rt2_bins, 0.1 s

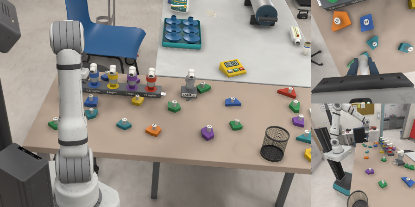R 405 303 127, 0 0 -100, 36 -93 0, 29. Base. Camera -646 -695 1109, 70 41 -58, 54 -84 5

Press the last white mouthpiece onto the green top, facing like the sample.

0 145 143 131 128 128 131 220 128 128 128
